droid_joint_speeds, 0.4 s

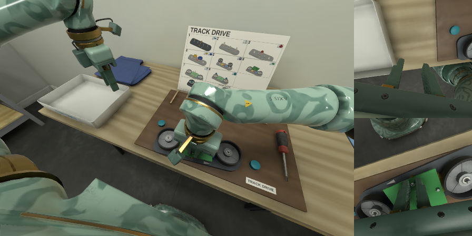R joints 102 6 -92 116 -125 108 80, 338 35 60, 1 0 -100, 9 100 0, 12. L joints 130 74 -98 119 153 -130 71, 408 351 191, 0 0 -100, -39 -92 0, 35. Torso joints 247. Base. Camera 177 28 425, 59 23 -78, 36 -93 0

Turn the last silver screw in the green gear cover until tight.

[0.23, -0.01, -0.18, 0.00, 0.30, -0.34, -2.04, 0.89, 0.00, 0.00, 0.00, 0.00, 0.00, 0.00, 0.00, 0.68, -0.001, 0.000, 0.000, 0.000]
